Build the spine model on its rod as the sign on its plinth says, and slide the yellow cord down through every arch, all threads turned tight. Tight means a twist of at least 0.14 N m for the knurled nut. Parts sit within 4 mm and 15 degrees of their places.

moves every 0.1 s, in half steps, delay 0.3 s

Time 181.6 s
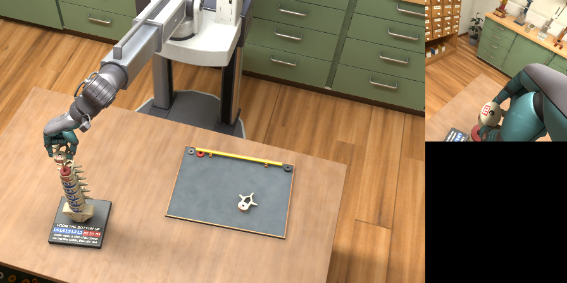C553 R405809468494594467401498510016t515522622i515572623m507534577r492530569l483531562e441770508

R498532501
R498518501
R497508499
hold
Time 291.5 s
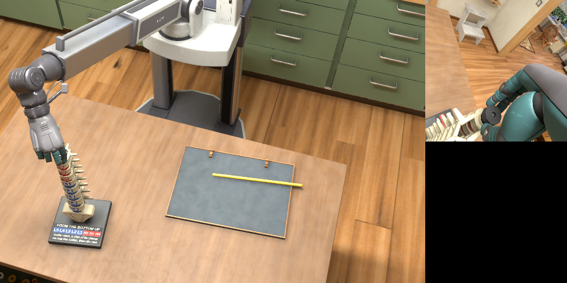C553 R405807466500600500544500410023t514526622i524563623m506564623r491531579l482532570e400765511

R498500501500606500500t502514496i499492498m500495497r500499496l501499496
R497498502498610501500t502516495i499491498m499492496
R497498502499610503500t503515496r500499496l502499496
R498498501499612503500i498491498r500499496l502500496
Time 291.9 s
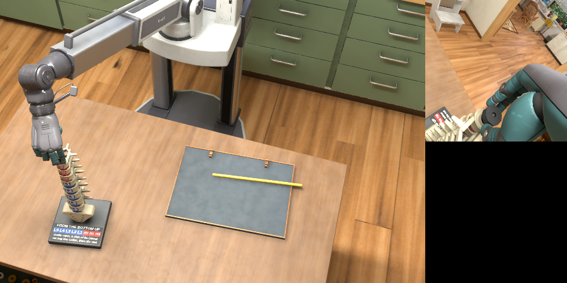C553 R405807466500600500513500401023t514526622i524564623m507564623r491531578l482532570e408766515

R498496501499612503500i498490498r500499496l501500496
R498496501499612503500r500499496l501499496
R499496503499612503500r500499496l500499496
R499496503501604502500i498491498m500493498r500499496l500500496
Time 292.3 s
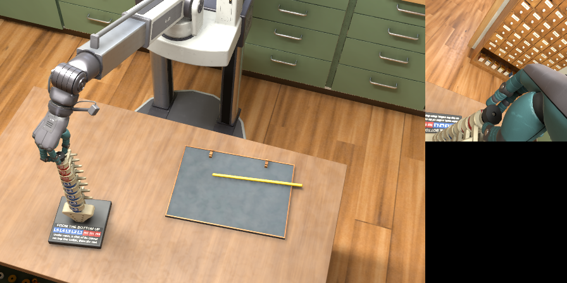C553 R405808467501600500439501421020t514528621i524563623m506563622r492530574l483531565e426766513

R499496503501568502500
Rr500499496l500500498
Rr500500496l500500498
hold
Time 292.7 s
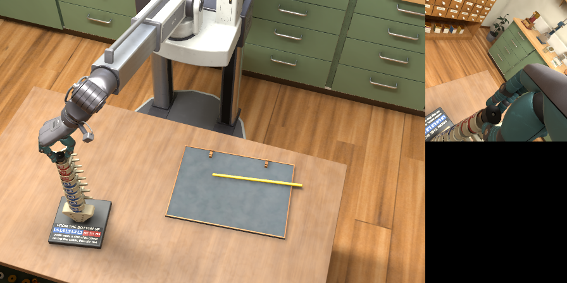C553 R405808467500600499401500487020t514528622i524563623m506563622r492529570l483530560e437766498

Rt502511497i499493499m500495498r500500498
R500498500t501504499i500498499m500498499r500500501l500500501
R500498500500490500500t500499500i500501500m500501500
R500498500500452500500
R499498498501412497500t500499500i500501500m500501500r500500501
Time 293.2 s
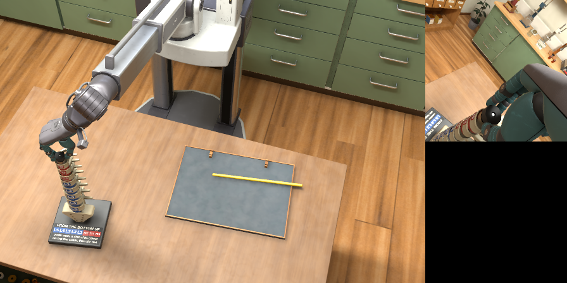C553 R405808467500600500400500499020t514527622i524563623m506563623r492528566l483531557e438766494

R497500499502392499500t500499500m500501500
R497500499500388500500t500497500i500503500m500503500
R499500498497388499500t500497500
R499500498499388498500t500498500
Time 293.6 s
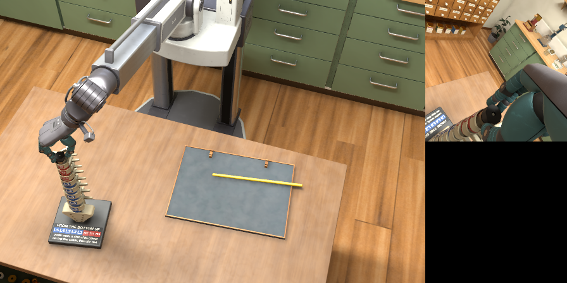C553 R405807467500600501405500467023t514526622i524565623m506564623r492528567l483531558e435766502

R497500499499386498500t500501500i499503500m500502500r500501504l500500505
R497500499499386498500t500502500r500502507l500501507
R497500499499386498500r500502507l499501506
R499500498501394497500m500501500r499502505l500500503
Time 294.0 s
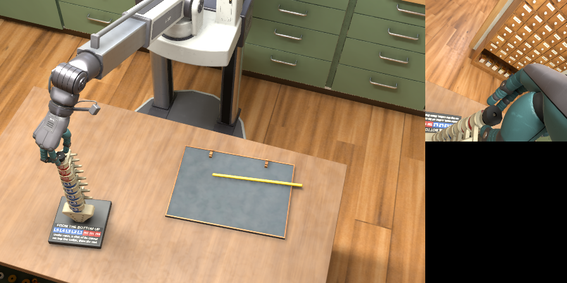C553 R405807467500600501458501409029t514523622i524567623m506567623r492528568l483531558e422766515

R499500498500432496500r499501504l499501506
R497500499498472497500t501501500i500499500
Rl500501505
hold
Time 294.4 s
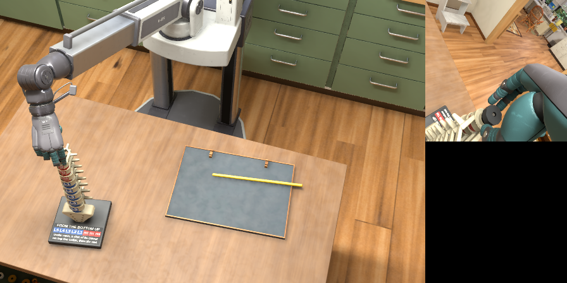C553 R405807466499600500535501406029t514525622i523570623m506569623r492530575l482531564e403765512

R499500498502502499500t500502500i500496500m500498500l500500502
Rt500505500i500493499m500495500
R500500500500504500500t500505500i500492499m500495500
R500500500500504500500t500500499i500493499m500495500
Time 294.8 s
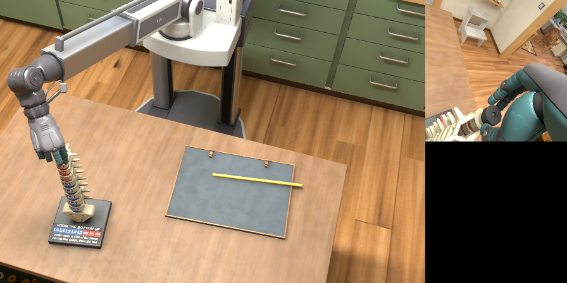C553 R405807466500600499547499412028t515526622i523569623m506569623r491531578l482532569e400766511

R500500500500504500500t500499500i500499500m500495500
R497500499500504500500m500494500
R498500501500512500500t501505499i500498499m500499499
R498500501500548500500t501511497i499495499m500497498r500500497l501500499
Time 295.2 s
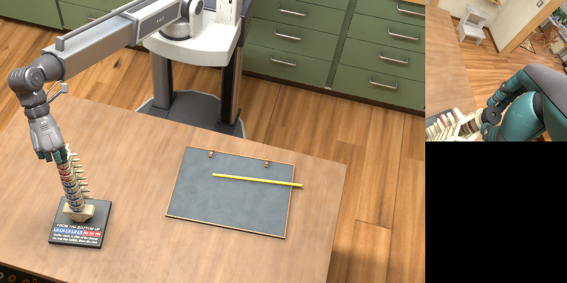C553 R405807466500600500544500410023t515527622i524564623m506564623r491531578l482532570e400765511

R498500501500586500500t502516496i499492499m499495497r501499496l502499496
R498500501500606500500t503517495i498491498m499492497
R498498501498610501500r500499496l502500496
R498498501499610503500i498490498m500491497r500499496l502500496
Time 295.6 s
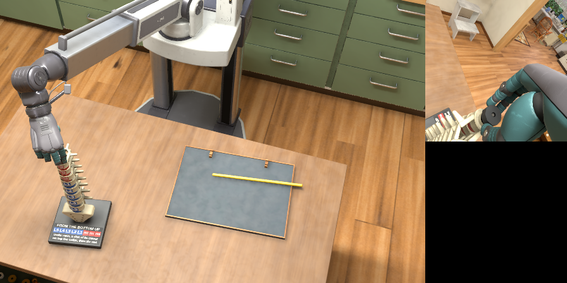C553 R405807466500600500530500405022t514526622i524564623m506563623r491531578l482532570e403766513

R498498501499612503500m500492497r500499496
R498498501499612503500r500499496l501499496
R498498501499612503500r500499496l500499496
R500498500499612503500
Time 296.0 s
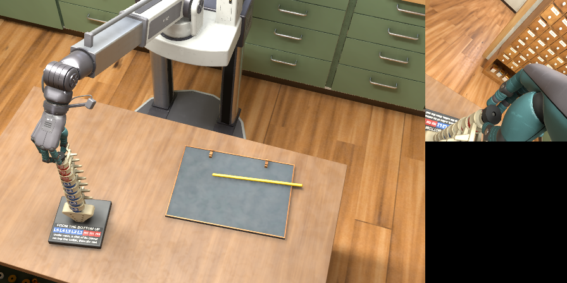C553 R405808467501600500455501410020t514528622i524564623m506563623r492530574l484531565e422766515

R500498500501604502500i499491498r500499496l500500498
R500496500501566502500r500499496l500501498
R500496500501528502500
Rr500500496
